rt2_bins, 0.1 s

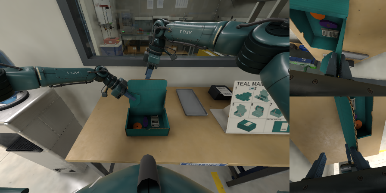R 569 2 283, 1 26 -96, -100 2 0, 60. L 530 78 168, 2 -71 -71, 100 -1 4, 8. Base. Head 2 40. Camera 115 3 527, 77 2 -64, 3 -100 0

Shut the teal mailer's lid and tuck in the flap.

0 118 128 124 128 128 128 116 126 128 128 128 123 129 246 128 128 128 128 128
